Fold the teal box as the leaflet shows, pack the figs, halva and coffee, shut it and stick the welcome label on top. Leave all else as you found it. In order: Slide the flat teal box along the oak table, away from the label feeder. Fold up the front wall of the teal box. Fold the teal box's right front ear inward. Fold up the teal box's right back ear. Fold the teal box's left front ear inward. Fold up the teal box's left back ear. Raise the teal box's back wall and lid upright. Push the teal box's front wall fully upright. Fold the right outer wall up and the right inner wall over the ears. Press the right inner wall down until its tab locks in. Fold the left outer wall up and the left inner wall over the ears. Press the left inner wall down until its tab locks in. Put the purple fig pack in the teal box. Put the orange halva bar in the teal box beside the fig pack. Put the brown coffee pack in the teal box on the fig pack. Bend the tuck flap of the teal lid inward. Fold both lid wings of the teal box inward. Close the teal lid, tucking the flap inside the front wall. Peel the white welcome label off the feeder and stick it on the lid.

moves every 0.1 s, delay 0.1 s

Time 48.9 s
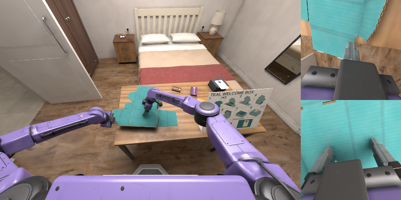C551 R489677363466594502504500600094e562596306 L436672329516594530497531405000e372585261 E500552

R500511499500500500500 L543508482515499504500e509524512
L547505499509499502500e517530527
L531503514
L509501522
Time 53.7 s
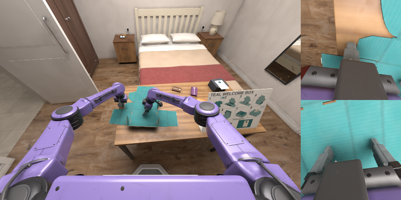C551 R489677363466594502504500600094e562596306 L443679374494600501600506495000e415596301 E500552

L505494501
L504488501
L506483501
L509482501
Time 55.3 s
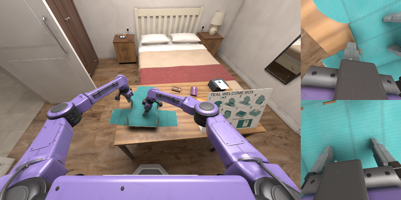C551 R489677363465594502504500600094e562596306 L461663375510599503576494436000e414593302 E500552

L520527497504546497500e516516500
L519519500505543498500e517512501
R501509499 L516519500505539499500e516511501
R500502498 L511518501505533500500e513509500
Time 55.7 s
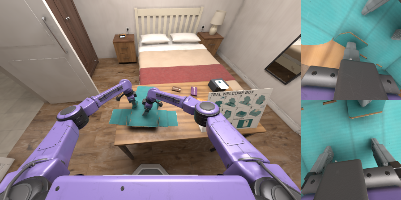C552 R489677363466594502504500600094e563596306 L469671372515599500531495405000e420598302 E500552

R498495495 L506513501504526500500
R493492480500500501500 L498499501503516500500
R488492465500500502500e522492501 L490484500
R483496457500500503500e519495500 L483476500
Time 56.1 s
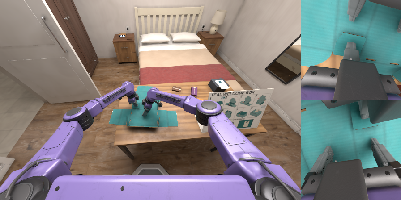C552 R488676359466594501504500600094e565594305 L472676371516599499497500400000e423600301 E500552

R479500459500500503500e509498500 L481478500
R483502473e502499500 L486487501
L493495501
hold
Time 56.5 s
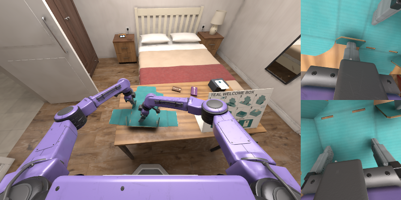C552 R482675346463593502505500600094e569593306 L466668372516599500495501400000e417597301 E500552

hold
hold
L500500499
hold
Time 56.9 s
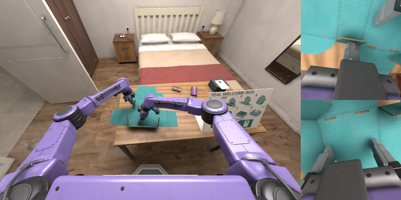C552 R481675345463593502504500600094e569592306 L465668372516599500495501400000e416597300 E500552

R500500499
R500500498
hold
hold
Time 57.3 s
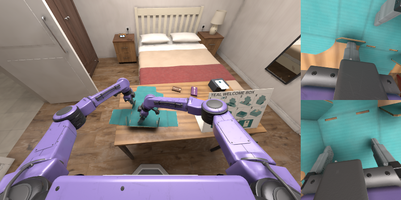C552 R481675345463593502504500600094e569592306 L465668372516599500495500400000e416597300 E500552

hold
R494504500 L496495504500500506540
R489508500 L492490506500500511540
R489512500 L493490506501500510540
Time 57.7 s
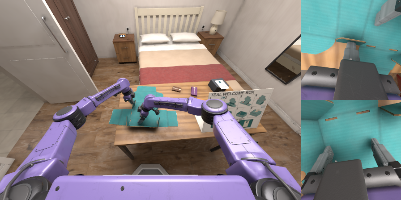C552 R481675345463593502504500600094e569593306 L465668372514599500495500400009e417597301 E500552

R495513500 L496497503501500505540
R498512499 L496514499500500501540
L494526495499500499516
L494519490497500499500e495511495
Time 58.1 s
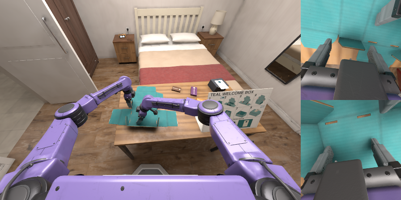C551 R478677346462593502504500600094e565594306 L463666374506600501495501400089e418595303 E500552

L496501486494500499500
L498484484491500499500
L499478483488500500500
L498478481487500501500
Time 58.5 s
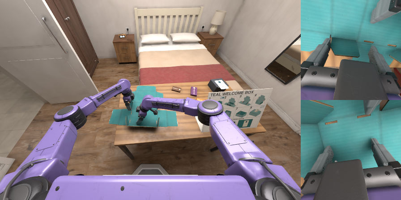C552 R478677346463593502504500600094e565594306 L462668369507600495496496400094e416597302 E500552

L498480479487500501500
L498484475489500500500
L498489472492501500500e484497495
L498495470e478501490
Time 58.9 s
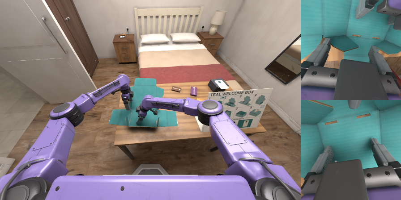C552 R478677346462593502504500600094e565594306 L461660363506598482496482402094e414593302 E500552

L498501469
L498507469498500500500
R499508499 L498512471
R500488498e507493502 L498513480498500500500
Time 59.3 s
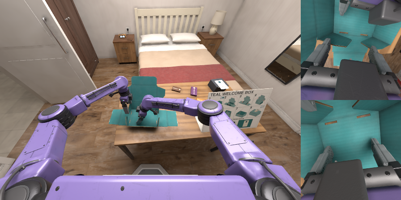C551 R478677346462593502504500600094e565594307 L461658353506598481495481402094e406592299 E500552

R502465495e517479504 L498512489
R504444488e527465505
R506440477e528460504
R503458463e525468501
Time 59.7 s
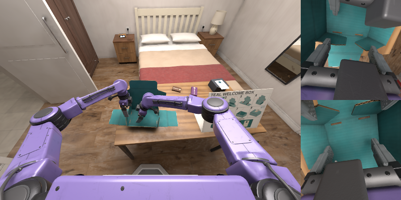C552 R479667343463593502504500600094e570588307 L461658348506598483495483402093e402592296 E500552

R499481454e515481500
R494506457
R492521469
R490530487
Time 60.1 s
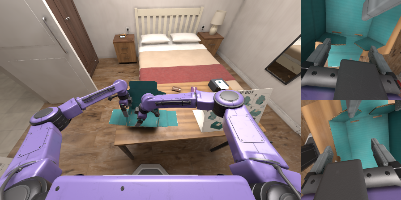C551 R479658330463593502505499600094e576580308 L461658348506598483495483402093e402592296 E500552

R491531502
R494522517e489517499
R498512527e492513499 L498510499497500501500
R500504532e494509499 L498511499500500502500
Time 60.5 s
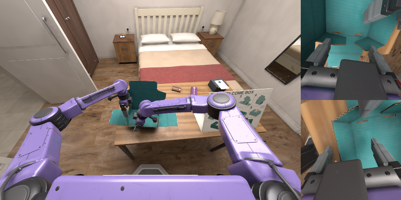C552 R476667327463593502504500600094e572585308 L461658348506598483495483402093e402592296 E500552

R502501531e493506500 L498513498504500503500
R501502523 L498515498508500505500
L497515498509501505500
L497516498509500504500
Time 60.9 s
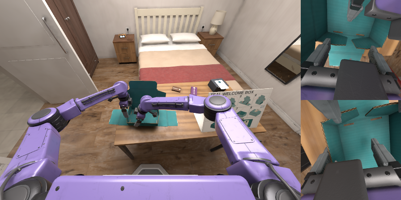C552 R476668337463593501504500600094e570587308 L461659348503599490495490401093e400592295 E500552

R500499500 L498515499506500502500
R504491489 L498514499503500501500
R507483479
R507485480
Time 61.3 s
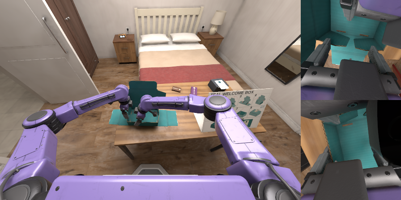C552 R477667337463593502504500600094e570587308 L461661348500600502495502400093e398592293 E500552

L499512498
hold
hold
hold
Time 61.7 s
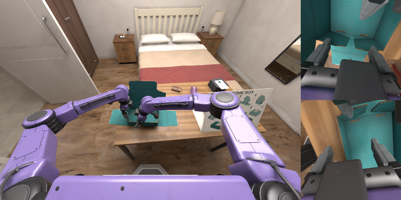C552 R478663331462593502505500600094e574582308 L460661348500600502495502400093e398592293 E500552

hold
hold
R499501502
R499501503
hold
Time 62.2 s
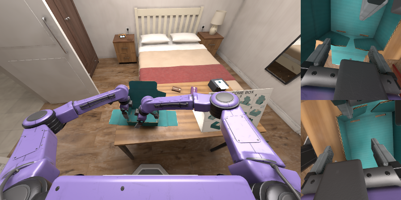C552 R478663331463593502504500600094e574583308 L461661348500600502495502400093e398592293 E500552

hold
hold
R516493502501500496460e511492499 L498512499498500500472
R532485502501500492460e520482498 L498513499
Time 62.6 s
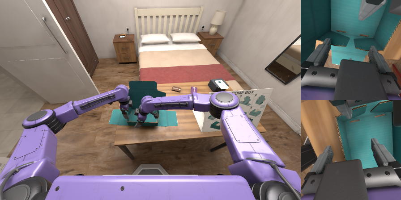C552 R479663332463593502504500600093e574583308 L461661348500600502495502400091e398592293 E500552

R545478502502501489466e528473496 L499511500
R549478503502502489500e528473495
R556483509499511490500e532475491 L500510501e502507499
R563490515497521492500e537479487 L501510501
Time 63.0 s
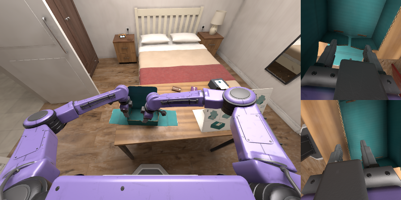C551 R494656332474596505506496600045e582575307 L460662347500600500495500400066e398593293 E500552

R568494519495529494500e539483484 L503511500
R569496520495533495500e538486482 L505511500
R567499518495535495500e533487482 L507511500
R564504515494536495500e530491482 L509511500
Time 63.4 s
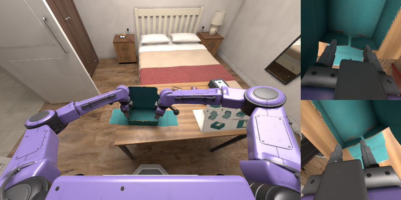C551 R517653338483598508539500592045e596569302 L461662347500600500495500400065e399594293 E500552

R559508511494537496500e526494483 L510511500
R553512508494537497500e520496486 L509511500
R548514506494537497500e518499487
R546515505494537497500
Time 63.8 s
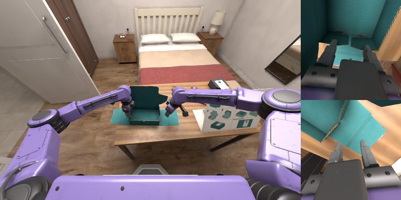C551 R537655341490599507575503566045e605566296 L463662347499600500495500400065e400594294 E500552

R546516504495537497500
R546517504495537497500
R546520504495536497500
R544524505495534497500e508508494
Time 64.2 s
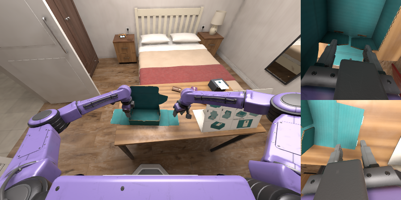C551 R553661342496600504597503526045e610566292 L464662347499600500495500400065e401594294 E500552

R533535503496526496500
R521541502497516496500
R510533501499507497500
R504518502500503498500
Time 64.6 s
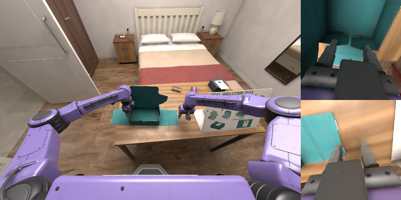C552 R564673342501600500600499497045e611570291 L464662347499600500495500400065e400594294 E500552

hold
hold
hold
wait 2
R501501502
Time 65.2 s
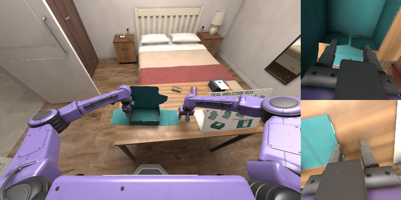C552 R564675342502600500600498495045e610571292 L464662347499600500495500400065e401594294 E500552

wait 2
R505507506499499498500 L503512500500499499513
R508512510499498497500 L503513500
R506515510500498497500
R501512507500499498500
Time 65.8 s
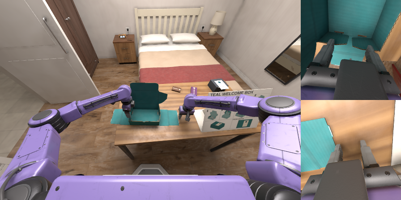C551 R566677344504600500600496497045e608572294 L464661348500600501495501400077e400594295 E500552

R495508504
R492504502
R491503502
R492502502e498503502
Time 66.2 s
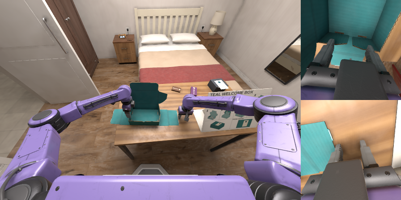C551 R565679345505600500600495497044e606573296 L464661348500600501495501400077e400594295 E500552

R493498503e500501500 L499516499
R494493503
R493486503500500501500
R492481503500500504500
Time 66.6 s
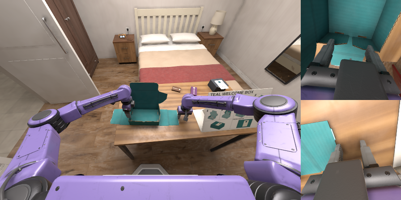C551 R564677345506600500600494497044e605573296 L464661348500600501495501400077e400594295 E500552

R489480502500500508500
R486481502500500513500
R484485502500500518500
R481488502500500520500
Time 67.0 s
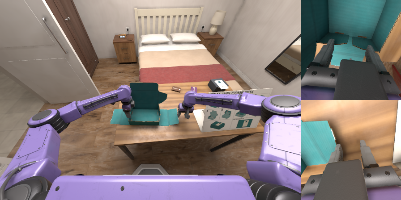C551 R561671345496600500600504497044e609570293 L464661348500600501495501400077e400594295 E500552

R478491503501500520500e516511486
R474494503501500519500e511513489
R471499503500500517500e505514495
R471504503500500513500e499512501
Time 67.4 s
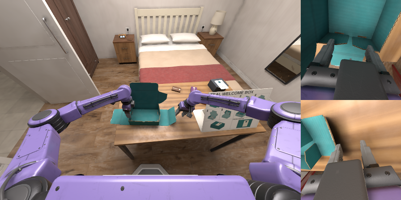C551 R555667345474596501596526497045e614573288 L464661348500600501495501400077e400594295 E500552

R476513502e494511505
R482521502500500499500
R490525502499500488500
R495525501499500479500
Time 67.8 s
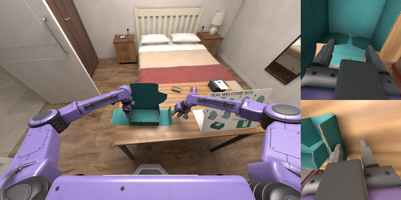C551 R547672345468595501595532497045e613578290 L464662348500600501495501400077e400594295 E500552

R497521502499500475500
R497518502499500475500
R495511503500500482500
R493506503
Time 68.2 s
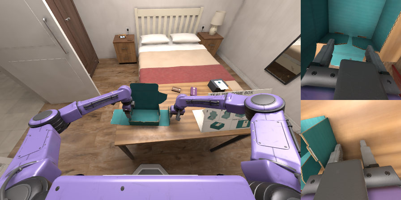C551 R547679345494600500600506497044e601575299 L464662348500600501495501400077e400594295 E500552

R492499503500500499500e497501502
R492494503500500505500
R491488502500500512500
R488482502500500519500
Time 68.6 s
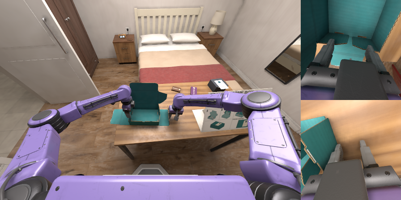C551 R545677345496600500600504497043e597573301 L464661348500600501495501400077e400594294 E500552

R483480504500500523500
R479478505500500524500
R474477507500501524500
R471478508500501523500e515515487 L498516499499500500500
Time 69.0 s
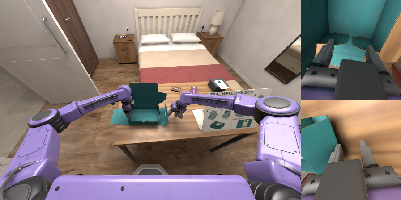C551 R541669346471596501596529498044e606574295 L464661348500600501495501400077e399594295 E500552

R468480509500501522500
R466483510500500519500
R461486510501501514500
R457490509501501510500
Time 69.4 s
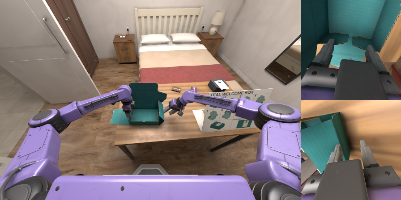C551 R531662348448585501585552498045e610579291 L464662348500600501496501400077e400594295 E500552

R458497507
R464504506500500501500
R474510506502501493500e476495517
R483514505504503485500e473484518
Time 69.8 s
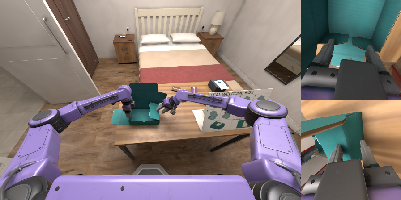C551 R518661350444582502582557498045e604580296 L464662348500600501496501400077e400594295 E500552

R490517504508505479500e470474519
R495517503512506476500
R498517502516506476500
R499516502518506476500
